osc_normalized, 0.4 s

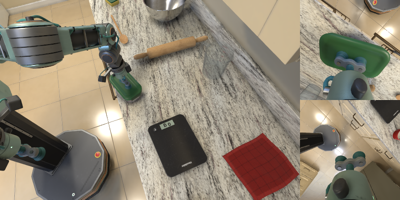R 447 22 314, 5 12 -99, 97 23 8, 40. L 426 433 62, 16 -1 -99, -88 45 -15, 0. Camera 793 59 748, -28 43 -86, 89 44 -8

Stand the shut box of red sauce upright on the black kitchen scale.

[0.000, 0.000, 0.000, 0.000, 0.000, 0.000, -1.00, -0.004, -0.003, -0.037, 0.000, 0.000, 0.000, 1.00]
